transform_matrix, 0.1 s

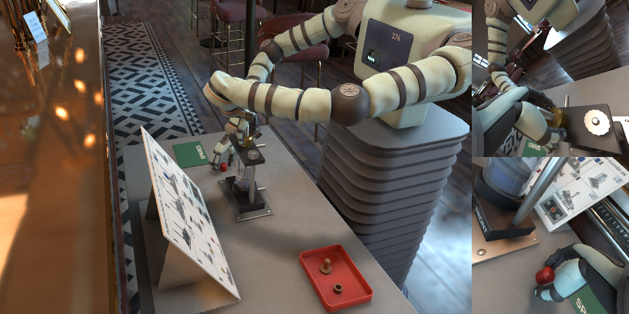R 500 -164 17, 0 1 -100, 94 33 0, 38, tips 13 14 104, 20 64 105, 6 65 105. L 480 -3 222, 0 1 -100, 77 64 1, 34, tips 13 -15 104, 20 -62 105, 5 -61 105. Base. Camera 783 818 750, -26 -78 -56, -95 31 1
right matrix: -0.334 0.943 0.000 0.500 0.943 0.334 0.007 -0.164 0.007 0.002 -1.000 0.017; gripper: 0.038; thumb: 0.013 0.014 0.104; index: 0.020 0.064 0.105; middle: 0.006 0.065 0.105
left matrix: -0.644 0.765 0.001 0.480 0.765 0.644 0.008 -0.003 0.006 0.006 -1.000 0.222; gripper: 0.034; thumb: 0.013 -0.015 0.104; index: 0.020 -0.062 0.105; middle: 0.005 -0.061 0.105
base: 0.000 0.000 0.000

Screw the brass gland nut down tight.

right matrix: -0.334 0.943 0.000 0.500 0.943 0.334 0.004 -0.163 0.004 0.002 -1.000 0.017; index: 0.020 0.065 0.105
left matrix: -0.914 0.406 0.003 0.479 0.406 0.914 0.003 -0.001 -0.002 0.004 -1.000 0.222; gripper: 0.044; thumb: 0.013 -0.011 0.104; index: 0.020 -0.066 0.105; middle: 0.005 -0.067 0.105
